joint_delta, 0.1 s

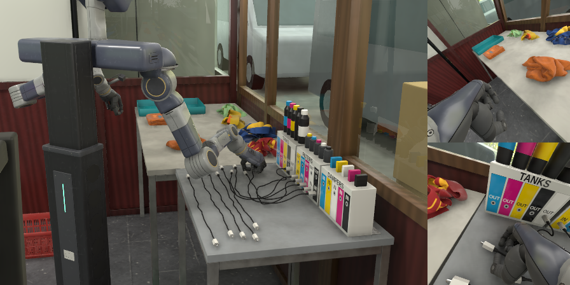R joints 67 29 -77 84 -3 -61 84, 549 -351 0, 33 19 -93, 49 -87 0, 8, tips 17 31 106, 18 63 108, 6 44 74, -10 40 66, -21 39 60. L joints 79 69 -88 123 44 -75 72, 451 267 195, 11 -23 -97, -91 -42 0, 7, tips 18 -31 106, 18 -63 108, 7 -44 74, -10 -40 66, -21 -40 59. Torso joints 607. Base. Camera -1259 -1146 692, 84 46 -28, 48 -88 0

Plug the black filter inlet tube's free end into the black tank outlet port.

R498503503504503495498501t500499500i500500500m500500500r500500499l500500500 L500500500500500500500499t500501500i500500501m500500499r500500500l500500500 B500500500
